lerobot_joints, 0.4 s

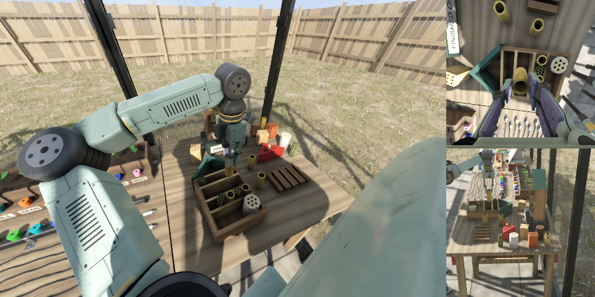R joints -16 108 67 114 64 102 -9, 505 -285 211, 0 -1 -100, -100 9 0, 30. Torso joints 583. Base. Camera 224 -50 562, 61 -45 -65, -59 -80 0
{"j1.pos": -15.9, "j2.pos": 107.6, "j3.pos": 67.1, "j4.pos": 113.8, "j5.pos": 64.1, "j6.pos": 102.1, "j7.pos": -9.2, "grip.pos": 25, "t1.pos": 583.3, "forward.pos": 0.0, "left.pos": 0.0, "turn_left.pos": 0.0}

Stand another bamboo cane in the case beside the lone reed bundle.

{"j1.pos": -25.5, "j2.pos": 107.0, "j3.pos": 69.4, "j4.pos": 113.8, "j5.pos": 65.9, "j6.pos": 100.9, "j7.pos": 1.4, "grip.pos": 21, "t1.pos": 582.2, "forward.pos": -0.1, "left.pos": 0.1, "turn_left.pos": 0.0}
